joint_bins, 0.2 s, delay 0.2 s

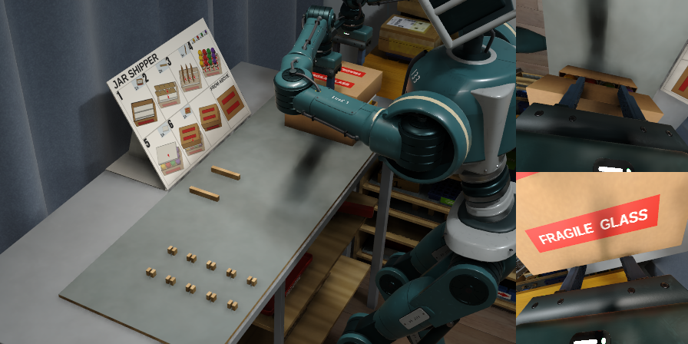R joints 112 65 -110 111 -82 87 -43, 422 -309 147, 1 -2 -100, 100 -4 2, 60. L joints 90 -9 -82 71 87 -99 -13, 428 -122 147, -1 2 -100, 100 -3 -1, 61. Torso joints 360. Base. Camera -278 1465 1120, 40 -72 -58, -88 -48 0

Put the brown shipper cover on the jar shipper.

120 136 127 133 121 115 125 139 125 125 122 127 123 130 131 139 128 128 128 128
